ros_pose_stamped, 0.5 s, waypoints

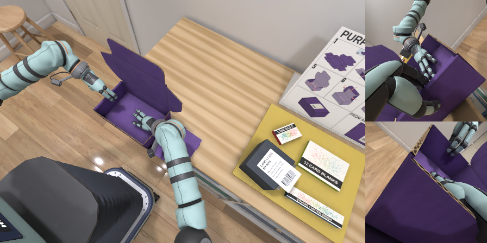R 451 -58 782, -2 13 -99, 24 96 12, 24, tips 47 87 62, 23 120 82, 4 128 86. L 452 118 859, 10 -23 -97, -3 97 -24, 22, tips 13 -22 104, 18 -57 105, 4 -57 105. Base. Camera 328 -293 1440, 32 20 -93, 56 -83 1
right_pose: {position: {x: 0.4507, y: -0.0578, z: 0.7817}, orientation: {x: -0.119, y: -0.991, z: -0.065, w: 0.017}}
right_gripper: {position: 0.0242}
right_thumb: {thumb_x: 0.0467, thumb_y: 0.0875, thumb_z: 0.0622}
right_index: {index_x: 0.0229, index_y: 0.1202, index_z: 0.0818}
right_middle: {middle_x: 0.0039, middle_y: 0.1285, middle_z: 0.0860}
left_pose: {position: {x: 0.4522, y: 0.1176, z: 0.8595}, orientation: {x: -0.021, y: 0.992, z: -0.117, w: 0.049}}
left_gripper: {position: 0.0218}
left_thumb: {thumb_x: 0.0128, thumb_y: -0.0224, thumb_z: 0.1040}
left_index: {index_x: 0.0178, index_y: -0.0568, index_z: 0.1054}
left_middle: {middle_x: 0.0040, middle_y: -0.0568, middle_z: 0.1052}
base: {forward: 0.0000, left: 0.0000, turn_left: 0.000}

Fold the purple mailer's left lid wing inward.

right_pose: {position: {x: 0.4476, y: -0.0588, z: 0.7703}, orientation: {x: -0.113, y: -0.992, z: -0.051, w: 0.024}}
right_gripper: {position: 0.0086}
right_thumb: {thumb_x: 0.0478, thumb_y: 0.0875, thumb_z: 0.0623}
right_index: {index_x: 0.0229, index_y: 0.1201, index_z: 0.0819}
right_middle: {middle_x: 0.0089, middle_y: 0.1115, middle_z: 0.1003}
left_pose: {position: {x: 0.4650, y: 0.1603, z: 0.9205}, orientation: {x: -0.101, y: 0.977, z: -0.185, w: 0.018}}
left_gripper: {position: 0.0078}
left_thumb: {thumb_x: 0.0129, thumb_y: -0.0305, thumb_z: 0.1047}
left_index: {index_x: 0.0178, index_y: -0.0474, index_z: 0.1055}
left_middle: {middle_x: 0.0032, middle_y: -0.0486, middle_z: 0.1054}
base: {forward: 0.0001, left: -0.0001, turn_left: 0.000}
